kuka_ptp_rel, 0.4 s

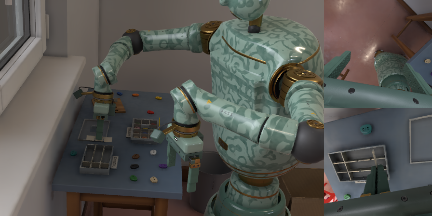R joints 85 45 -86 102 102 -90 105, 527 -189 65, 11 13 -98, -34 -92 -16, 1. L joints 104 61 -86 116 132 -116 94, 455 280 190, -1 0 -100, 0 -100 0, 110. Torso joints 248. Base. Camera 963 1216 868, -39 -82 -42, -92 39 7

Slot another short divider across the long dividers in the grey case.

R: PTP_REL {A1 -1.34, A2 -7.75, A3 0.05, A4 -6.18, A5 -3.30, A6 2.63, A7 2.99}
R: GRIP(0.3)
L: PTP_REL {A1 0.04, A2 -0.05, A3 -0.02, A4 0.03, A5 0.02, A6 -0.02, A7 0.09}
